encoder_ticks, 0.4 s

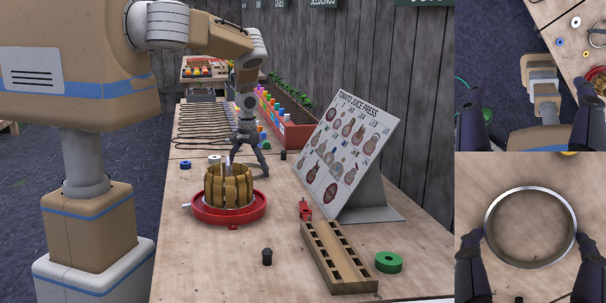R joints 78 20 -118 56 -56 7 57, 456 -286 17, 0 0 -100, 26 97 0, 126, tips 0 -79 144, 0 78 144. L joints 142 -1 -124 81 -65 56 -101, 396 104 422, 0 0 -100, 0 -100 0, 126, tips 0 75 146, 0 -74 147. Torso joints 591. Base. Camera -824 -819 533, 86 41 -31, 42 -91 -2
2934,2276,703,2688,1410,2127,2692,126,0,-79,144,0,78,144,3662,2038,636,2973,1307,2682,894,126,0,75,146,0,-74,147,591,0,0,2048

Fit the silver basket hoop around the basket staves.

2935,2276,703,2690,1410,2126,2693,115,0,-55,152,0,41,152,3662,2038,636,2973,1307,2682,894,126,0,75,146,0,-74,147,591,0,0,2048
